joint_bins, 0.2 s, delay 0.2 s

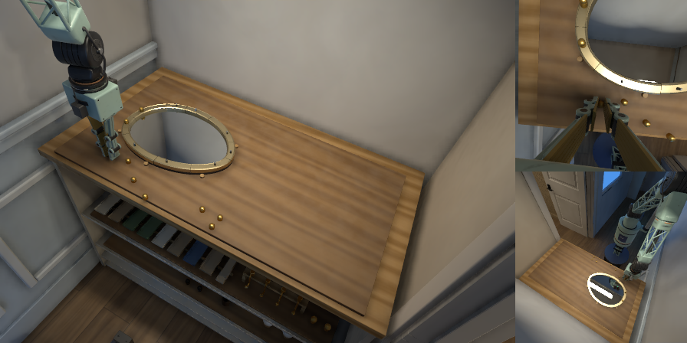R joints -21 42 117 -1 21 23, 663 240 41, 0 0 -100, -2 -100 0, 15. Torso joints 142. Base. Camera 168 -455 817, 63 25 -73, 47 -88 10

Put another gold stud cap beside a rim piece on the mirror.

134 125 119 129 140 122 13 128 128 128 128
